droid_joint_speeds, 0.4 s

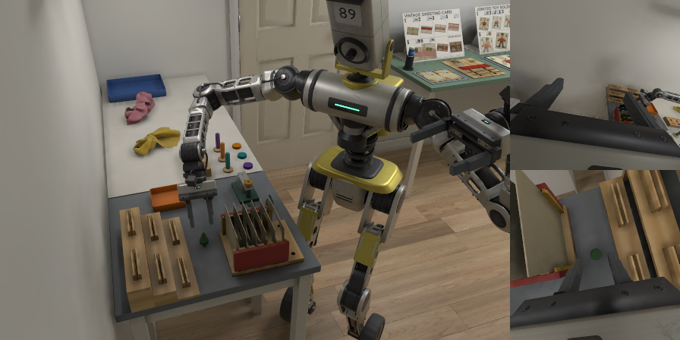R joints 38 70 -55 106 -99 53 -21, 449 -279 80, 33 38 -87, 77 -64 1, 46. L joints 38 53 25 121 -86 86 1, 407 298 500, 76 -61 -23, -62 -78 1, 110. Torso joints 424. Base. Camera 1175 406 919, -69 -47 -55, -56 83 0

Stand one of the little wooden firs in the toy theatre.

[-0.03, -0.06, -0.03, -0.06, -0.04, -0.04, -0.01, 0.58, 0.00, 0.00, 0.00, 0.00, 0.00, 0.00, 0.00, 0.00, 0.000, 0.000, 0.000, 0.000]
